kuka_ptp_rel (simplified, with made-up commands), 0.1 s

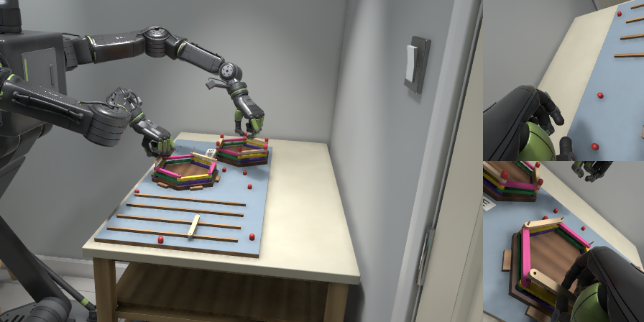R joints 68 -14 -95 93 28 -102 103, 375 178 68, 9 0 -100, 100 0 9, 1, tips 18 34 106, 18 57 108, 7 43 68, -10 41 60, -22 40 54. L joints 102 39 -122 64 130 -39 -32, 639 251 139, 0 -1 -100, -77 64 -1, 8, tips 17 -30 106, 18 -64 108, 6 -44 74, -10 -40 66, -22 -39 59. Torso joints 432. Base. Camera 760 -1135 557, -9 94 -34, 99 11 5

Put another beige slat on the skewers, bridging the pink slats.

R: PTP_REL {A1 -0.87, A2 0.09, A3 0.58, A4 -0.02, A5 -0.98, A6 -0.33, A7 -0.77}
R: GRIP(0.0)
L: PTP_REL {A1 0.05, A2 0.00, A3 -0.01, A4 0.02, A5 -0.01, A6 -0.03, A7 0.03}
L: GRIP(8.5)
